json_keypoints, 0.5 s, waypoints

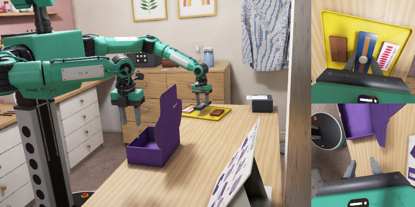R 638 -222 223, -2 12 -99, 99 12 -1, 45. L 631 554 54, 1 0 -100, -99 11 -1, 45. Base. Camera 1219 -1079 586, -47 84 -28, 88 46 -8
{"right": {"points": [640.7, -236.6, 341.8, 605.8, -226.1, 222.9, 670.2, -218.6, 222.4]}, "left": {"points": [629.0, 554.4, 173.8, 598.3, 557.7, 53.4, 663.1, 550.8, 54.3]}, "base": [0.0, 0.0, 0.000]}

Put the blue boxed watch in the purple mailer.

{"right": {"points": [640.8, -236.2, 341.8, 605.9, -225.7, 223.0, 670.3, -218.2, 222.4]}, "left": {"points": [622.2, 526.6, 220.5, 592.8, 529.6, 100.0, 655.1, 523.0, 100.9]}, "base": [0.1, 0.1, 0.000]}
